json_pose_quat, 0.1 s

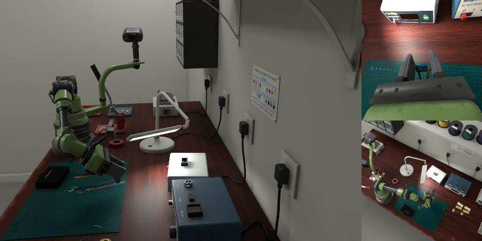R 432 -112 87, 42 67 -61, 83 -56 -5, 33. Camera 1153 -667 543, -61 73 -32, 77 64 -2
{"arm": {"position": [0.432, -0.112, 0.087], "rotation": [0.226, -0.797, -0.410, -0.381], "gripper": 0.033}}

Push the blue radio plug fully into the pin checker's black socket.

{"arm": {"position": [0.476, -0.056, 0.108], "rotation": [0.217, -0.816, -0.371, -0.388], "gripper": 0.000}}
